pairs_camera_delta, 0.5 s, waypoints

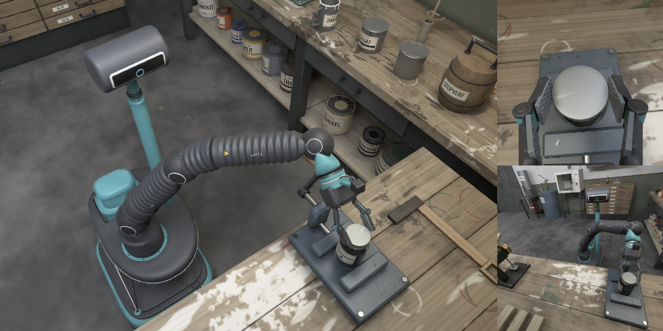R 259 161 928, 42 91 4, -86 41 -32, 60. Camera 990, 0 -62 -79

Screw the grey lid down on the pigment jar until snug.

position x=-1 y=+1 z=+0 rotation rx=+0.0 ry=+4.2 rz=+5.4 grip=-10
